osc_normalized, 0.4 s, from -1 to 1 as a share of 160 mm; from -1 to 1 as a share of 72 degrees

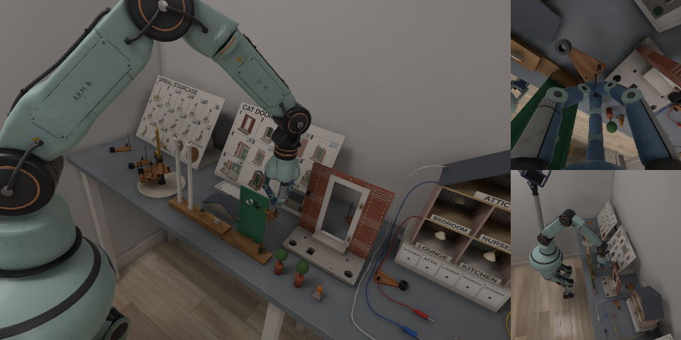R 429 -290 932, 0 -1 -100, 16 -99 1, 0, tips 0 -8 146, 6 4 146, -8 4 146. Base. Camera -152 -559 1418, 73 44 -52, 57 -82 10

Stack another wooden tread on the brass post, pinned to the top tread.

[0.088, 0.341, 0.313, 0.001, 0.005, 0.014, 1.00, 0.000, 0.000, 0.000, 0.000, 0.000, 0.000, 0.000, 0.000, 0.000, 0.000, 0.000, 0.000]
